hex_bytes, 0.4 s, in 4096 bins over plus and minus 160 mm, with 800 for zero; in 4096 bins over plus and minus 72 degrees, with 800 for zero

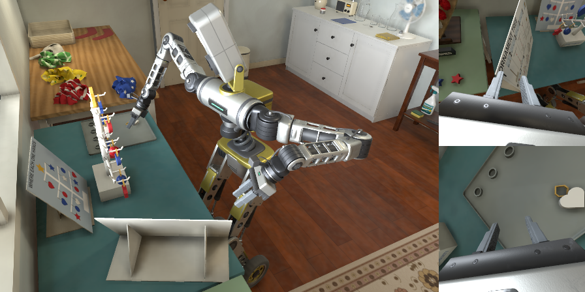R -461 942 1517, -52 84 -13, 10 21 97, 56. L 75 709 722, -69 72 -8, -6 5 100, 36. Base. Camera 1026, 1 58 82, 100 -2 0

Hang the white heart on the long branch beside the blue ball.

8D7CAD74C6B47368727EC800800800800800800AC8800800800
